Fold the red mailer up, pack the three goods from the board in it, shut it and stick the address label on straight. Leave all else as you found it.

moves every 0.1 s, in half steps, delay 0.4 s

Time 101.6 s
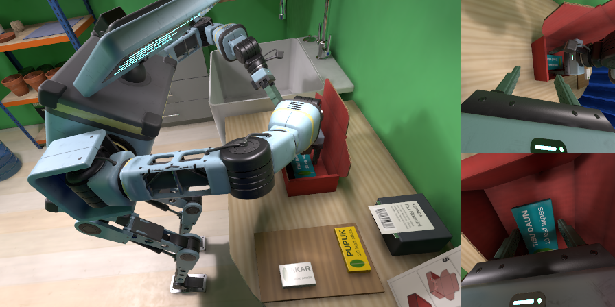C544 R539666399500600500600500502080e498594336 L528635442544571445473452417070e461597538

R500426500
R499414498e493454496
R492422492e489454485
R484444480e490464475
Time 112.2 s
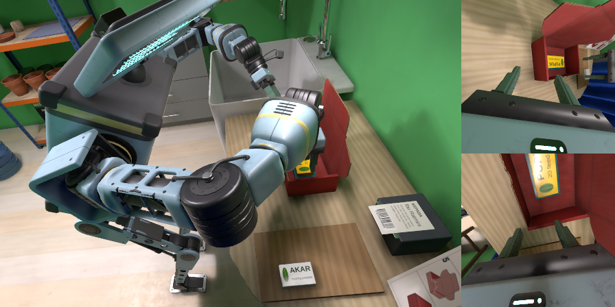C544 R531642369501600500600499501065e486581306 L528635442544571445473452417070e461597538

R487502437500560502500e464502460
R486500439500560502500
R486498441500560500500
R486502441500560500500
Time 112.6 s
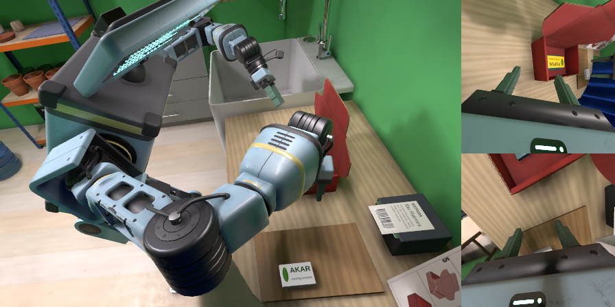C544 R529642347500600500597500478067e477581291 L528635442544571445473452417070e461597538

R488500439500560500504
R488500441498560501500
R486500441498560501500
R486500439500560500500e460504472
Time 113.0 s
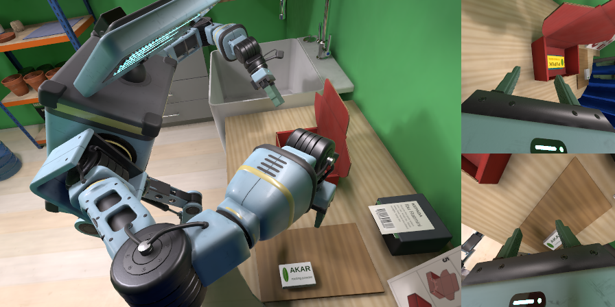C544 R526642334500600500578500437068e469582283 L528635442544571445473452417070e461597538

R486500439500558500500
R488500448500552500500
R489502460500542500503
R496500476500524500500
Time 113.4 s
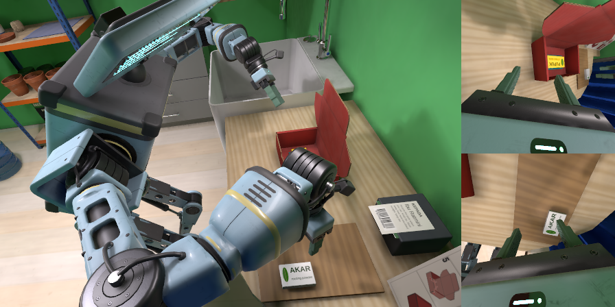C544 R523643322500600500543500410072e461585276 L528635442544571445473452417070e461597538

hold
hold
hold
hold
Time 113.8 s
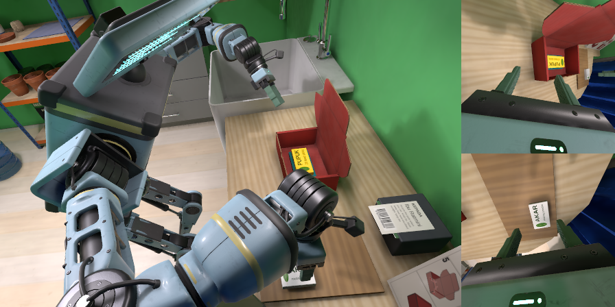C544 R520643310500600500505500400075e453586271 L528635442544571445473452417070e461597538

R498526501500498500497
R497552503
R497572503
R498578501e508518502
R498570501e506512501
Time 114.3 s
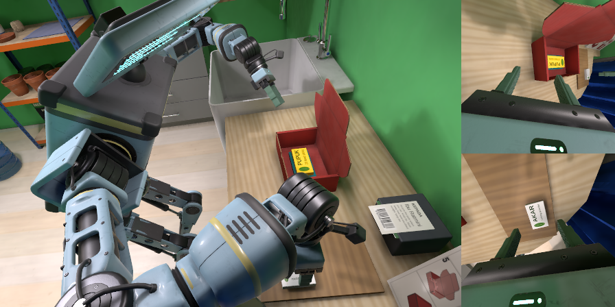C544 R520643309500600500502500400075e453587271 L528635442544571445473452417070e461597538

R500550500
R500528500
hold
hold
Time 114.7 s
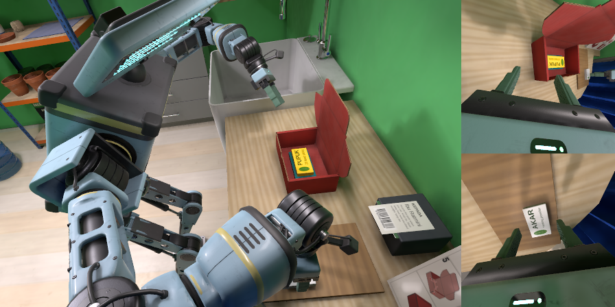C544 R519657310499600500503500400072e454591271 L528635442544571445473452417070e461597538

R500498500500500500497
hold
R500500500500500500497
hold
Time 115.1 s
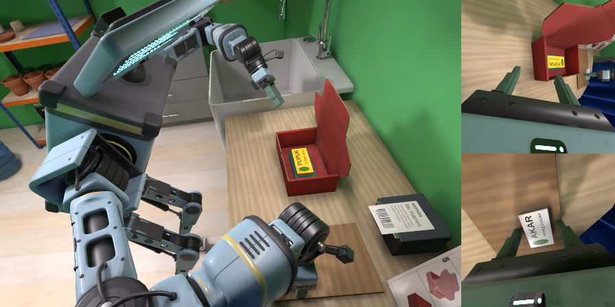C544 R519664310500600500503500400072e455592271 L528635442544571445473452417070e461597538

R500500500500500500497
hold
R500500500500500500497
hold
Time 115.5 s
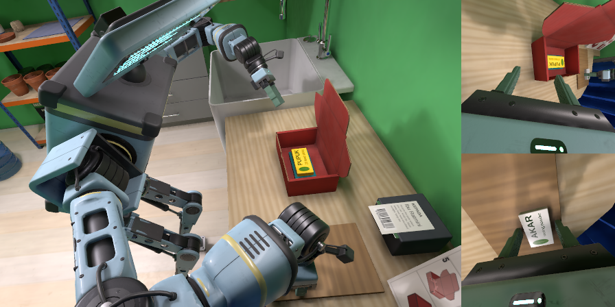C544 R519663310500600500503500400066e455592271 L528635442544571445473452417070e461597538

R500500500500500500497
hold
R500500500500500500497
hold
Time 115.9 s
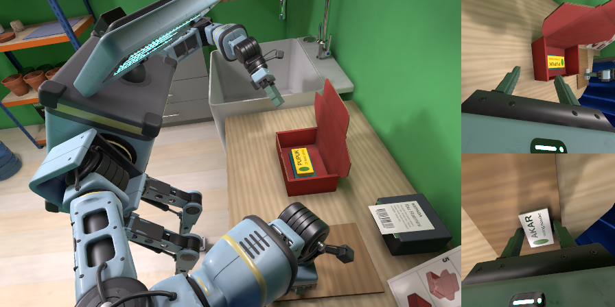C544 R519663310500600500503500400060e455592271 L528635442544571445473452417070e461597538

R500500500500500500497
hold
R500500500500500500497
hold
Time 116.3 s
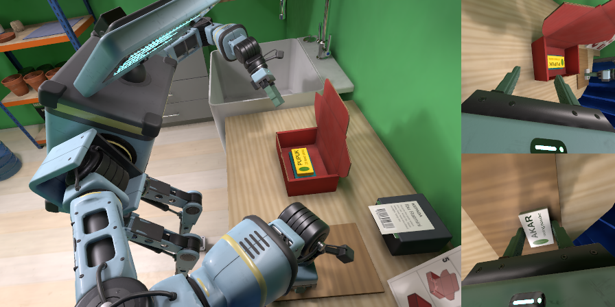C544 R519663310500600500503500400054e455592271 L528635442544571445473452417070e461597538

hold
R500500500500500500497
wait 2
R500476500
R500450502500498500500
R501428504500496500500
R501420513500490500500
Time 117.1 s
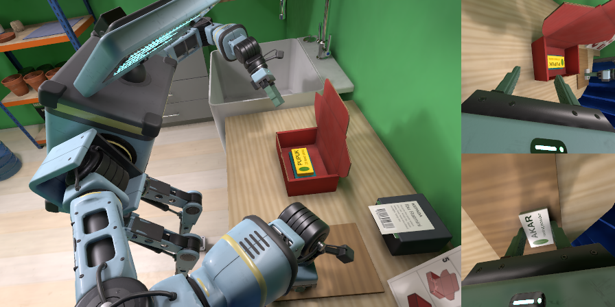C544 R519664310500600500503500400049e455592271 L528635442544571445473452417070e461597538

R506430532500474500500e517472514
R511448554500458500500e531468524
R517472566500448500500e543472533
R519488573500444500500
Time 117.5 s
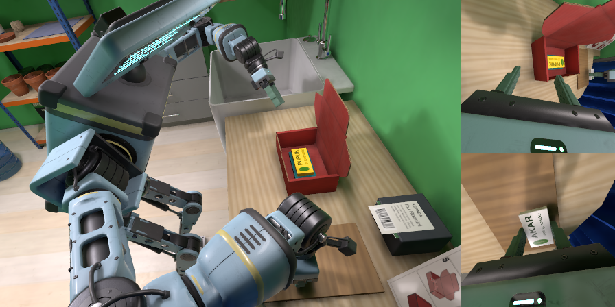C544 R519654310500600500504500400049e454590271 L528635442544571445473452417070e461597538

R521498575500442500500
R520498577500440500500
R518500577500440500500
R518500577500442500500
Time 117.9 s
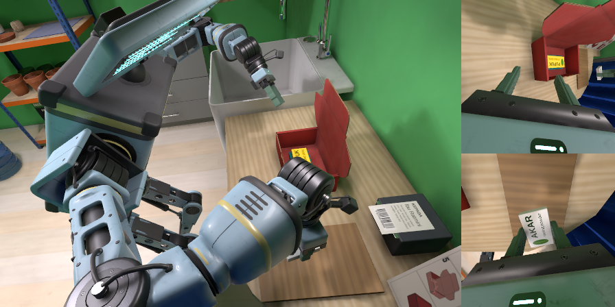C544 R521643320500600500532500405049e459584275 L528635442544571445473452417070e461597538

R518500578500442500500e547490553
R517500582500442500500e546490557
R515500592500444498500e546492563
R510500601502448499500e547496569
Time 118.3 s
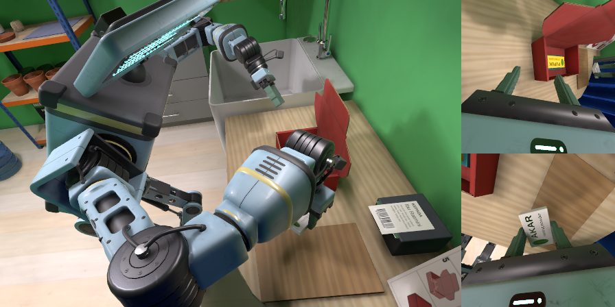C544 R526642337500600500570500428049e470582284 L528635442544571445473452417070e461597538

R505500606502454500500e544498573
R501500607500462500500e542496580
R502502608500468500500e537496583
R512502604500474500500
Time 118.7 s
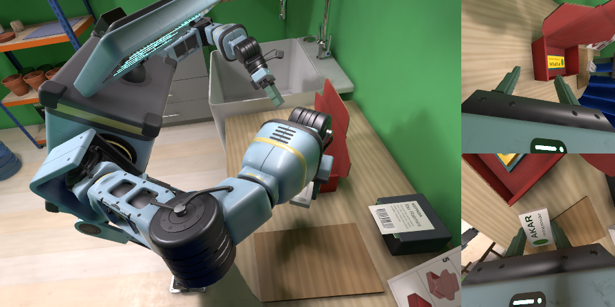C544 R530642355500600499593500464049e481580297 L528635442544571445473452417070e461597538

R529506593500484500500
R538512579502492500500
R535526552
R524542528
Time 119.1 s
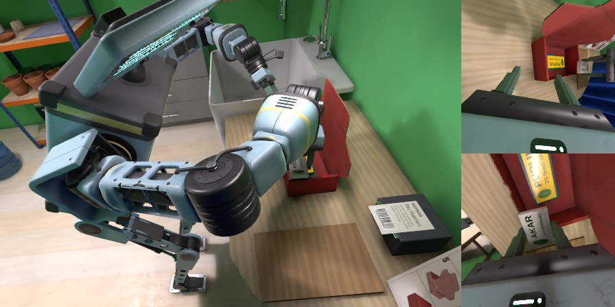C544 R531642378500600500600500494049e490580314 L528635442544571445473452417070e461597538

R512554511e506524516
R503554503
R500542500
R500528500
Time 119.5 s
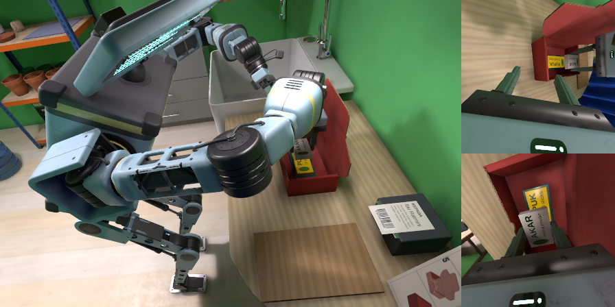C544 R538645395499600500600501502049e496584331 L528635443544571445473452417070e461597538

R500512500
R500504500
hold
hold
